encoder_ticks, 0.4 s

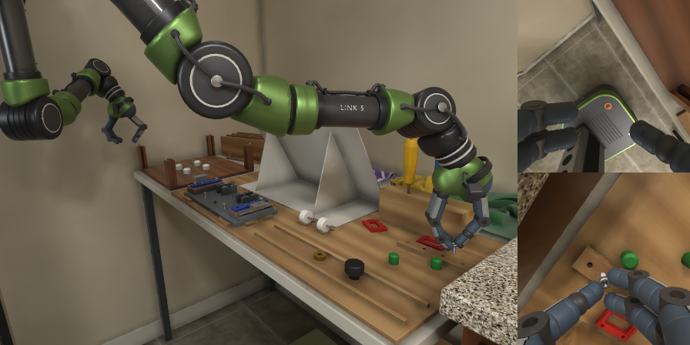R joints 24 30 54 -18 -48 -150, 644 -500 63, 0 0 -100, -70 72 0, 1, tips 0 -9 146, 12 12 148, -12 7 146. L joints 52 -8 121 43 -110 103, 327 421 159, 0 0 -100, 75 -66 0, 40, tips 0 29 129, 12 -28 131, -12 -28 131. Torso joints 739. Base. Camera 44 -775 366, 54 80 -28, 82 -57 -5
2322,2394,2665,1838,1501,338,1,0,-9,146,12,12,148,-12,7,146,2643,1954,3427,2536,801,3217,40,0,29,129,12,-28,131,-12,-28,131,739,0,0,2048

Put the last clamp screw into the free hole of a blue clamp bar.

2190,2217,2967,1737,1299,519,0,0,-5,145,12,7,146,-12,6,146,2643,1954,3426,2536,801,3217,40,0,29,129,12,-28,131,-12,-27,131,739,0,0,2048
